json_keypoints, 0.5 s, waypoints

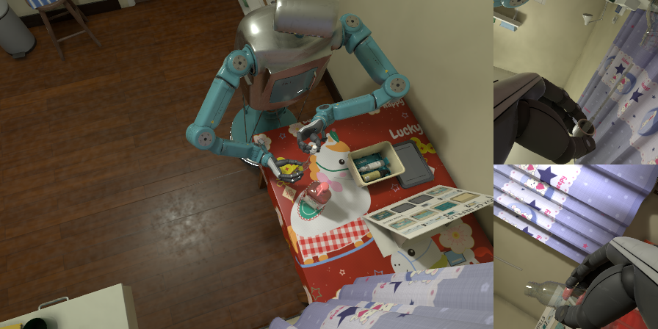R 507 -134 893, 39 86 33, 90 -43 4, 25, tips 15 25 125, 21 65 125, 4 66 125. L 505 -117 1065, 87 -25 43, 32 94 -9, 17, tips 16 -31 124, 22 -64 125, 4 -61 124. Base. Camera 834 -537 2061, -34 17 -93, 39 92 3
{"right": {"points": [459.3, -237.1, 852.9, 486.1, -124.5, 891.8, 527.1, -144.0, 893.5], "thumb": [14.6, 25.4, 124.7], "index": [20.7, 65.3, 125.5], "middle": [4.3, 66.3, 125.5]}, "left": {"points": [400.6, -87.4, 1013.5, 510.6, -100.0, 1063.1, 499.1, -134.6, 1066.5], "thumb": [16.4, -30.7, 124.4], "index": [22.0, -63.8, 125.1], "middle": [4.1, -60.7, 124.4]}, "base": [0.0, 0.0, 0.000]}

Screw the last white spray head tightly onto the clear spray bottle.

{"right": {"points": [459.3, -237.3, 853.1, 493.0, -128.0, 892.3, 520.4, -141.0, 893.4], "thumb": [17.6, 38.4, 121.7], "index": [20.2, 55.4, 122.6], "middle": [4.6, 64.2, 124.8]}, "left": {"points": [400.5, -87.4, 1013.5, 508.2, -107.1, 1063.8, 501.4, -127.5, 1065.8], "thumb": [18.1, -48.6, 118.4], "index": [20.7, -52.7, 122.1], "middle": [5.1, -54.6, 121.4]}, "base": [-0.1, -0.1, 0.000]}
